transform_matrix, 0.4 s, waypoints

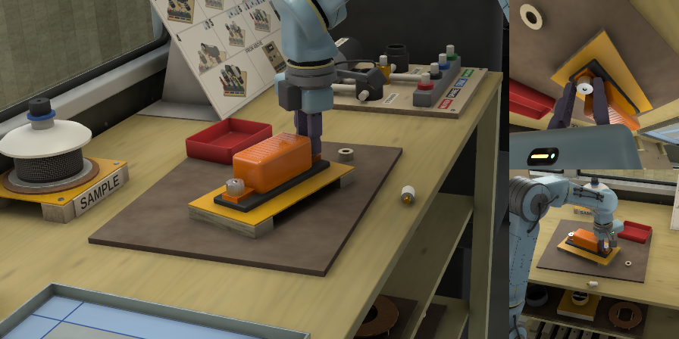R 502 -186 928, 1 0 -100, -75 66 -1, 27. Camera 97 807 1331, 42 -83 -38, -90 -43 -6
matrix: -0.663 -0.749 0.008 0.502 -0.749 0.663 -0.004 -0.186 -0.002 -0.008 -1.000 0.928; gripper: 0.027

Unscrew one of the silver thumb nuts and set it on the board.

matrix: -0.128 -0.992 0.003 0.502 -0.992 0.128 -0.005 -0.194 0.004 -0.004 -1.000 0.928; gripper: 0.018
